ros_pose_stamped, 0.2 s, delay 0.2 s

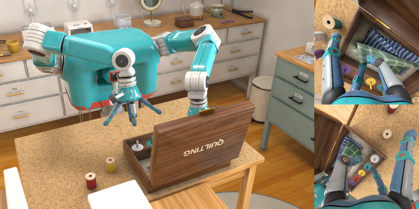R 529 -61 189, 25 2 -97, -96 11 -25, 28, tips 0 -21 123, 93 0 111, 0 21 123, -96 0 108. L 594 175 108, 8 11 -99, 98 -18 6, 0, tips 0 6 126, 76 0 122, 0 -6 128, -75 0 122. Base. Camera 1425 -344 794, -80 33 -50, 39 92 0
right_pose: {position: {x: 0.5289, y: -0.0606, z: 0.1887}, orientation: {x: -0.661, y: 0.739, z: -0.078, w: 0.102}}
right_gripper: {position: 0.0281}
right_thumb: {thumb_x: 0.0000, thumb_y: -0.0208, thumb_z: 0.1230}
right_index: {index_x: 0.0933, index_y: 0.0000, index_z: 0.1111}
right_middle: {middle_x: 0.0000, middle_y: 0.0207, middle_z: 0.1234}
right_ring: {ring_x: -0.0964, ring_y: 0.0000, ring_z: 0.1084}
left_pose: {position: {x: 0.5943, y: 0.1749, z: 0.1083}, orientation: {x: -0.764, y: -0.641, z: -0.066, w: 0.016}}
left_gripper: {position: 0.0000}
left_thumb: {thumb_x: 0.0000, thumb_y: 0.0064, thumb_z: 0.1255}
left_index: {index_x: 0.0756, index_y: 0.0000, index_z: 0.1221}
left_middle: {middle_x: 0.0000, middle_y: -0.0062, middle_z: 0.1278}
left_ring: {ring_x: -0.0755, ring_y: 0.0000, ring_z: 0.1216}
base: {forward: 0.0000, left: 0.0000, turn_left: 0.000}

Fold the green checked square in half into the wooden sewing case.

right_pose: {position: {x: 0.5289, y: -0.0605, z: 0.1888}, orientation: {x: -0.661, y: 0.739, z: -0.078, w: 0.102}}
right_gripper: {position: 0.0282}
right_thumb: {thumb_x: 0.0000, thumb_y: -0.0213, thumb_z: 0.1230}
right_index: {index_x: 0.0961, index_y: 0.0000, index_z: 0.1084}
right_middle: {middle_x: 0.0000, middle_y: 0.0215, middle_z: 0.1236}
right_ring: {ring_x: -0.0961, ring_y: 0.0000, ring_z: 0.1081}
left_pose: {position: {x: 0.5815, y: 0.1716, z: 0.1257}, orientation: {x: -0.756, y: -0.654, z: -0.018, w: 0.037}}
left_thumb: {thumb_x: 0.0000, thumb_y: -0.0126, thumb_z: 0.1138}
left_index: {index_x: 0.0752, index_y: 0.0000, index_z: 0.1223}
left_middle: {middle_x: 0.0000, middle_y: 0.0223, middle_z: 0.1110}
left_ring: {ring_x: -0.0756, ring_y: 0.0000, ring_z: 0.1215}
